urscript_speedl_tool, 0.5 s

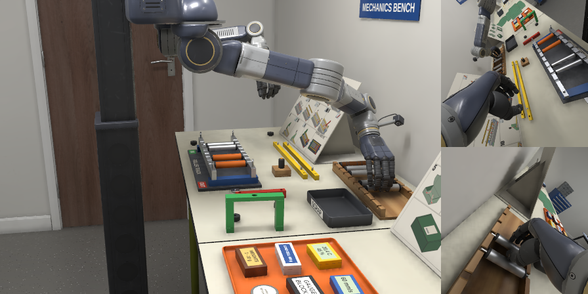R 432 479 1259, 1 99 -16, 12 -16 -98, 22, tips 16 28 124, 21 62 126, 4 66 125, -13 65 121, -28 66 109. L 147 308 1739, 0 100 0, -31 0 95, 26, tips 15 -26 125, 21 -67 126, 4 -67 125, -13 -68 122, -27 -69 109. Base. Camera 511, 0 28 96, 100 2 0

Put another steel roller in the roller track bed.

speedl(in_tool([0.000, 0.001, 0.001, 0.00, 0.00, 0.00]), a=5) # right
rq_move(212) # right
set_thumb([0.000, -0.003, 0.000]) # right
set_index([0.000, 0.000, -0.002]) # right
set_middle([0.000, -0.015, 0.000]) # right
set_ring([0.000, -0.013, 0.000]) # right
set_little([0.000, -0.015, 0.000]) # right
speedl(in_tool([0.000, 0.000, 0.000, 0.00, 0.00, 0.00]), a=5) # left
rq_move(187) # left
set_thumb([0.000, 0.000, 0.000]) # left
set_index([0.000, 0.000, 0.000]) # left
set_middle([0.000, 0.000, 0.000]) # left
set_ring([0.000, 0.000, 0.000]) # left
set_little([0.000, 0.000, 0.000]) # left
set_base([0.000, 0.000, 0.000])
